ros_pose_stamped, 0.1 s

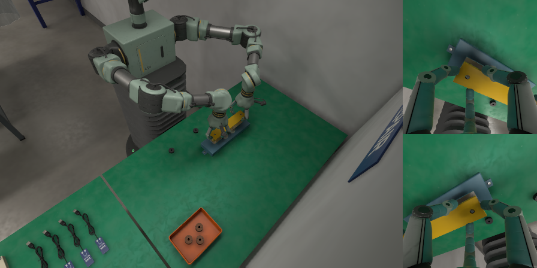R 528 29 907, 0 0 -100, -87 -50 0, 49, tips 0 -34 146, 27 15 146, -29 17 146. L 529 218 907, 0 -1 -100, 87 -50 0, 50, tips 0 34 146, 27 -15 146, -29 -17 146. Base. Camera 917 -490 1787, -40 43 -81, 69 73 4
right_pose: {position: {x: 0.5285, y: 0.0291, z: 0.9068}, orientation: {x: 0.865, y: -0.502, z: 0.001, w: 0.001}}
right_gripper: {position: 0.0495}
right_thumb: {thumb_x: 0.0000, thumb_y: -0.0340, thumb_z: 0.1458}
right_index: {index_x: 0.0268, index_y: 0.0152, index_z: 0.1457}
right_middle: {middle_x: -0.0291, middle_y: 0.0166, middle_z: 0.1458}
left_pose: {position: {x: 0.5290, y: 0.2182, z: 0.9072}, orientation: {x: 0.866, y: 0.500, z: -0.003, w: 0.003}}
left_gripper: {position: 0.0497}
left_thumb: {thumb_x: 0.0000, thumb_y: 0.0338, thumb_z: 0.1458}
left_index: {index_x: 0.0271, index_y: -0.0151, index_z: 0.1455}
left_middle: {middle_x: -0.0294, middle_y: -0.0165, middle_z: 0.1459}
base: {forward: 0.0000, left: 0.0000, turn_left: 0.000}

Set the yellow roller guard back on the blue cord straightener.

right_pose: {position: {x: 0.5278, y: 0.0295, z: 0.9023}, orientation: {x: 0.865, y: -0.503, z: 0.001, w: 0.001}}
right_gripper: {position: 0.0345}
right_thumb: {thumb_x: 0.0000, thumb_y: -0.0208, thumb_z: 0.1417}
right_index: {index_x: 0.0130, index_y: 0.0080, index_z: 0.1407}
right_middle: {middle_x: -0.0148, middle_y: 0.0019, middle_z: 0.1398}
left_pose: {position: {x: 0.5296, y: 0.2169, z: 0.9034}, orientation: {x: 0.865, y: 0.501, z: -0.003, w: 0.002}}
left_gripper: {position: 0.0349}
left_thumb: {thumb_x: 0.0000, thumb_y: 0.0208, thumb_z: 0.1418}
left_index: {index_x: 0.0149, index_y: -0.0086, index_z: 0.1414}
left_middle: {middle_x: -0.0163, middle_y: -0.0017, middle_z: 0.1398}
